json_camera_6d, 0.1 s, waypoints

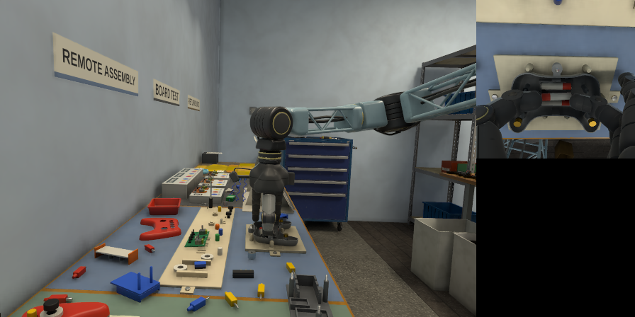R 76 184 822, -2 99 14, 6 -14 99, 37, tips 0 -31 158, 30 99 175, 0 29 160, -30 95 176. Camera 1103, 3 -99 -11
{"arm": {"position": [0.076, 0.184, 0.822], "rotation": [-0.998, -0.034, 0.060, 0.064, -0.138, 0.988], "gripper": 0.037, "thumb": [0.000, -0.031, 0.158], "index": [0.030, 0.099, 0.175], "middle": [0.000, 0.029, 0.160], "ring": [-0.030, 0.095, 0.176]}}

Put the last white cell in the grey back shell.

{"arm": {"position": [0.075, 0.185, 0.823], "rotation": [-0.998, -0.031, 0.058, 0.062, -0.140, 0.988], "gripper": 0.038, "thumb": [0.000, -0.031, 0.158], "index": [0.030, 0.099, 0.175], "middle": [0.000, 0.030, 0.160], "ring": [-0.030, 0.095, 0.176]}}
